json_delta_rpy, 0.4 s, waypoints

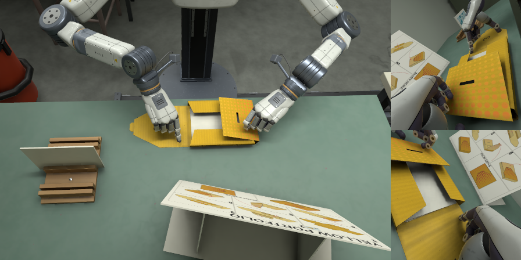R 567 -140 10, 0 0 -100, 85 53 0, 76, tips 15 -15 121, 15 108 123, 6 44 74, -10 40 67, -21 39 60. L 583 125 20, 16 -22 -96, -54 80 -27, 30, tips 16 -16 107, 16 -78 107, 6 -44 74, -10 -40 66, -22 -39 60. Camera 1067 -108 832, -50 5 -86, 5 100 3

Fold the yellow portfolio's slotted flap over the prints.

{"right": {"position": {"x": -1.4, "y": -1.3, "z": -21.7}, "rotation": {"roll": 0.7, "pitch": -0.4, "yaw": -0.2}, "grip": 0.63, "thumb": {"thumb_x": 3.9, "thumb_y": 7.0, "thumb_z": 2.1}, "index": {"index_x": 0.7, "index_y": -0.1, "index_z": -0.9}, "middle": {"middle_x": 0.0, "middle_y": 0.0, "middle_z": -0.1}, "ring": {"ring_x": 0.1, "ring_y": -0.1, "ring_z": 0.3}, "little": {"little_x": 0.2, "little_y": 0.0, "little_z": -0.2}}, "left": {"position": {"x": 3.5, "y": -10.2, "z": -6.0}, "rotation": {"roll": -6.0, "pitch": -3.7, "yaw": 2.7}, "grip": 0.30, "thumb": {"thumb_x": 0.0, "thumb_y": 0.3, "thumb_z": -0.3}, "index": {"index_x": 0.3, "index_y": 0.6, "index_z": 0.7}, "middle": {"middle_x": -0.1, "middle_y": 0.1, "middle_z": -0.4}, "ring": {"ring_x": 0.0, "ring_y": -0.1, "ring_z": -0.1}, "little": {"little_x": 0.3, "little_y": 0.1, "little_z": 0.2}}}
